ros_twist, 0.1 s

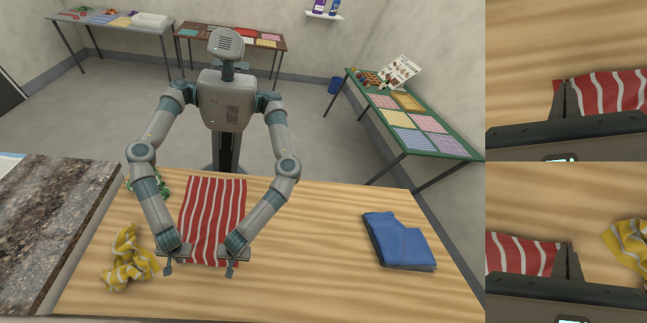R 795 -110 830, 6 0 -100, 0 -100 0, 3. L 785 122 829, 6 0 -100, 0 -100 0, 2. Base. Camera 945 84 1752, -63 4 -77, -6 99 11

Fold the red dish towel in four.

right_twist: {linear: {x: -0.048, y: -0.008, z: 0.125}, angular: {x: -0.03, y: -0.29, z: 0.00}}
right_gripper: {position: 0.000}
left_twist: {linear: {x: -0.059, y: 0.006, z: 0.115}, angular: {x: 0.04, y: -0.29, z: 0.00}}
left_gripper: {position: 0.000}
cmd_vel: {linear: {x: 0.000, y: 0.000}, angular: {z: 0.00}}
